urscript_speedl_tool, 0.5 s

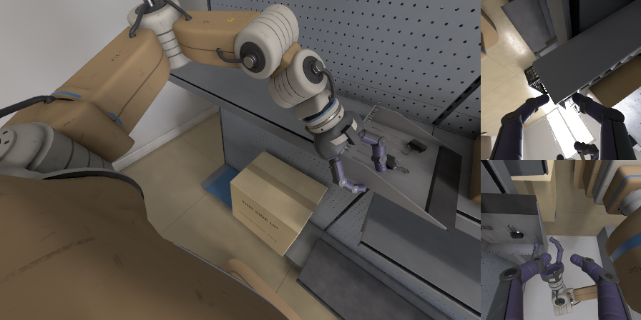R 303 195 82, -52 71 48, -67 0 -74, 30, tips 0 -24 146, 0 23 146. L 251 277 200, 70 65 -31, 69 -49 52, 36, tips 0 26 146, 0 -26 147. Camera 1274, 0 75 66, 100 0 0

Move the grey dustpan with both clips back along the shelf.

speedl(in_tool([0.000, 0.000, 0.000, 0.00, 0.00, 0.00]), a=5) # right
rq_move(194) # right
set_thumb([0.000, 0.000, 0.000]) # right
set_index([0.000, 0.000, 0.000]) # right
speedl(in_tool([0.000, 0.000, 0.000, 0.00, 0.00, 0.00]), a=5) # left
rq_move(218) # left
set_thumb([0.000, -0.021, 0.000]) # left
set_index([0.000, 0.019, 0.000]) # left
